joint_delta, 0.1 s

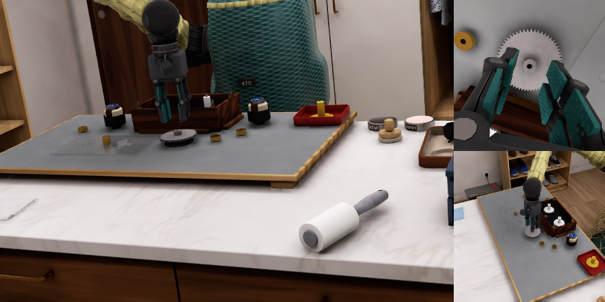R joints 126 14 52 75 -48 -77 44, 858 -14 106, 1 0 -100, 0 -100 0, 36. Torso joints 450. Camera 2530 615 540, -91 -28 -29, -25 96 -13

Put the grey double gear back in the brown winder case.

R494499494505498512502500
